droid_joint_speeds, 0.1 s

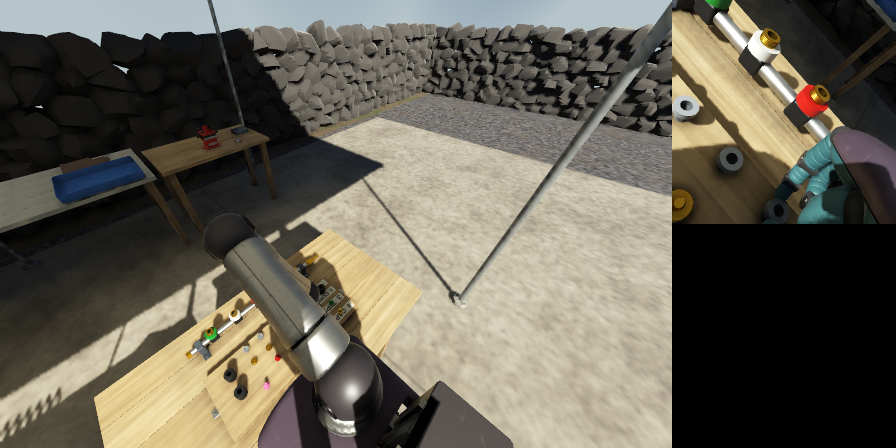R joints -2 66 -25 121 137 54 -158, 432 -71 23, 0 0 -100, 95 30 0, 8, tips 16 31 124, 16 64 126, 7 43 74, -10 40 66, -21 39 60. Torso joints 846. Base. Camera 0 93 886, 51 -53 -68, -72 -69 0

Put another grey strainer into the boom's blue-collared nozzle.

[0.00, 0.00, 0.00, 0.00, 0.00, 0.00, 0.00, 0.95, 0.010, -0.023, 0.001, 0.000, 0.029, 0.001, 0.000, 0.000, 0.000, 0.000, 0.000, 0.000, 0.000, 0.000, 0.000, 0.000, 0.000, 0.000, 0.00]
